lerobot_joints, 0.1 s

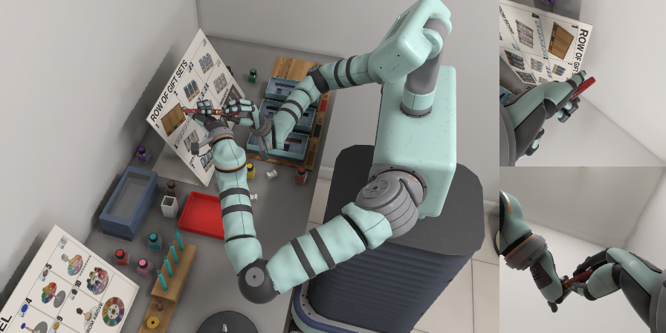R joints 51 30 -64 105 58 77 -76, 488 20 306, 83 46 31, -27 -16 95, 5, tips 12 30 104, 21 49 105, 5 46 104. L joints 59 53 -49 114 -13 -14 -94, 549 24 364, 35 -59 73, -49 55 68, 0, tips 55 -80 66, 19 -38 48, 4 -37 45. Torso joints 237. Base. Camera 209 791 1142, 16 -59 -79, -96 -27 0
{"right_j1.pos": 51.4, "right_j2.pos": 30.3, "right_j3.pos": -64.4, "right_j4.pos": 104.9, "right_j5.pos": 57.6, "right_j6.pos": 77.2, "right_j7.pos": -75.7, "right_grip.pos": 6, "right_thumb_x.pos": 12.1, "right_thumb_y.pos": 30.4, "right_thumb_z.pos": 103.5, "right_index_x.pos": 21.3, "right_index_y.pos": 49.3, "right_index_z.pos": 105.4, "right_middle_x.pos": 4.9, "right_middle_y.pos": 46.3, "right_middle_z.pos": 103.6, "left_j1.pos": 59.4, "left_j2.pos": 52.6, "left_j3.pos": -48.9, "left_j4.pos": 114.0, "left_j5.pos": -12.8, "left_j6.pos": -13.7, "left_j7.pos": -94.3, "left_grip.pos": 0, "left_thumb_x.pos": 55.4, "left_thumb_y.pos": -80.2, "left_thumb_z.pos": 66.4, "left_index_x.pos": 19.3, "left_index_y.pos": -37.8, "left_index_z.pos": 47.6, "left_middle_x.pos": 4.2, "left_middle_y.pos": -37.3, "left_middle_z.pos": 45.1, "t1.pos": 237.2, "forward.pos": 0.0, "left.pos": 0.0, "turn_left.pos": 0.0}

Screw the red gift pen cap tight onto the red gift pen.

{"right_j1.pos": 51.5, "right_j2.pos": 30.2, "right_j3.pos": -64.4, "right_j4.pos": 104.8, "right_j5.pos": 57.8, "right_j6.pos": 77.1, "right_j7.pos": -75.6, "right_grip.pos": 0, "right_thumb_x.pos": 12.6, "right_thumb_y.pos": 31.9, "right_thumb_z.pos": 103.0, "right_index_x.pos": 20.8, "right_index_y.pos": 48.3, "right_index_z.pos": 104.9, "right_middle_x.pos": 4.9, "right_middle_y.pos": 46.3, "right_middle_z.pos": 103.6, "left_j1.pos": 59.0, "left_j2.pos": 52.6, "left_j3.pos": -48.7, "left_j4.pos": 114.1, "left_j5.pos": -13.2, "left_j6.pos": -13.4, "left_j7.pos": -94.5, "left_grip.pos": 0, "left_thumb_x.pos": 53.5, "left_thumb_y.pos": -80.8, "left_thumb_z.pos": 66.5, "left_index_x.pos": 19.2, "left_index_y.pos": -39.8, "left_index_z.pos": 46.7, "left_middle_x.pos": 4.2, "left_middle_y.pos": -39.9, "left_middle_z.pos": 44.2, "t1.pos": 237.2, "forward.pos": 0.0, "left.pos": -0.1, "turn_left.pos": 0.0}
